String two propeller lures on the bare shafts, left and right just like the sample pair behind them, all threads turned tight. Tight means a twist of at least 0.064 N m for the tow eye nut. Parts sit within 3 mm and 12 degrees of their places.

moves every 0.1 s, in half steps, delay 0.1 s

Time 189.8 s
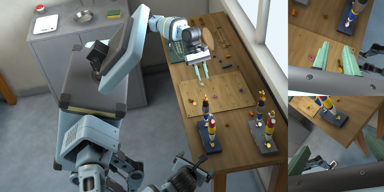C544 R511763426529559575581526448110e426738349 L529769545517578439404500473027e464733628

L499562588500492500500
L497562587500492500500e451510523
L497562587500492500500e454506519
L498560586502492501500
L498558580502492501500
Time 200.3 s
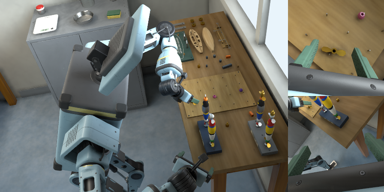C544 R511763426529560575581526448110e427738349 L516805550552578536559499419068e489738603

L500522500
hold
hold
hold
L500500500
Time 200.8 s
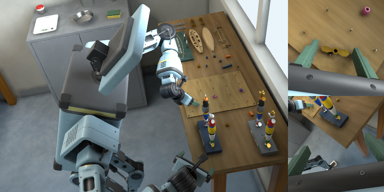C544 R511763426529560575581526448110e427738349 L517810550552578536559499419068e489740602

L500500500500500500497
hold
hold
L500500500500500500497
hold
L500500500500500500497
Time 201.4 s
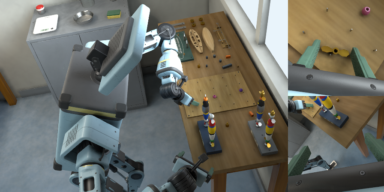C544 R511763426529560575581526448110e427738349 L517810550552578536559499419062e489740602

hold
L500500500500500500497
hold
L500500500500500500497
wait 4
L501478498502500501500
L501454496
L504434485502506501500e501460498
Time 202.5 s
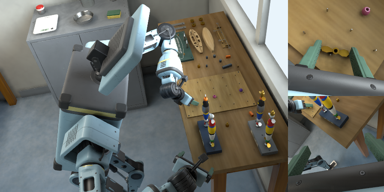C544 R511763426529560575581526448110e427738349 L517809550551578536559499419057e489739602

L508426473502512501500e505450494
L514416463500516500500e506446487
L514414457500518500500e505450484
L515410453500518500500e505450484
L515412453500520500500e503448477
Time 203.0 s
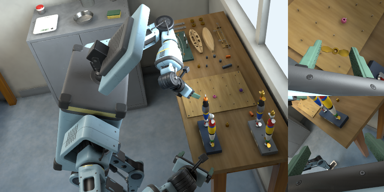C544 R511763426529559575581526448110e427738349 L519788542555578531549500413057e490727600

L515410453500520500500
L515410453500520500500
L515412453500520500500
L517412450500520500500e499452476
L519422441500520500500e501454467
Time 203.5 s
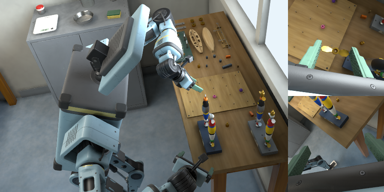C544 R511763426529560575581526448110e427738349 L522764530560578520532500405057e490714595

L522434431500522500500e507464459
L523458423500522500500e514480450
L521480422500520500500e518490445
L519496438500514500500e516498454
L512504459498510499500
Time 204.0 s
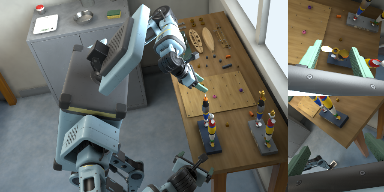C544 R511763426529560575581526448110e427738349 L527749511562578509513501401057e493706583

L506506479
L502502494500502500500
L500500500
hold
hold
L497510500
